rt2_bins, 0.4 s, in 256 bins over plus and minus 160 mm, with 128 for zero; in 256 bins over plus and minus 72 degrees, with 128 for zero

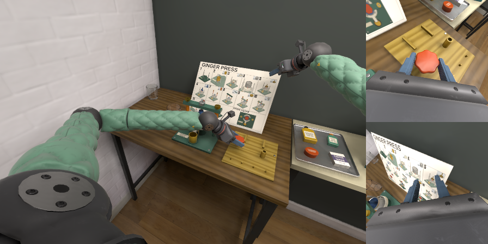R 1058 249 318, 47 65 -60, 81 -58 1, 39. L 778 261 57, 58 -55 -61, -69 -72 0, 55. Base. Head 41 35. Camera 133 64 610, 61 53 -58, 65 -76 0

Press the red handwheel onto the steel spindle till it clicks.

0 128 128 128 128 128 128 164 120 141 190 128 128 144 157 128 128 128 128 128
